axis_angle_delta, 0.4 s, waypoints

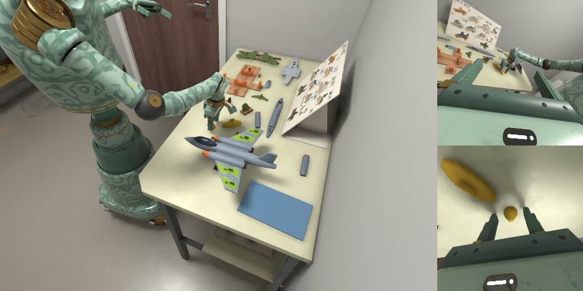R 472 -171 809, -9 7 -99, -59 -81 0, 54. L 325 239 1128, 54 -84 -12, -77 -54 35, 110. Base. Camera 337 -935 1540, 13 65 -75, 98 -22 -2

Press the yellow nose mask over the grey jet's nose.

right position: 0.2 -0.3 3.3; rotation: -0.81 0.59 -0.03 0.6
left position: 0.0 0.0 0.0
base: 0.0 0.0 0.0
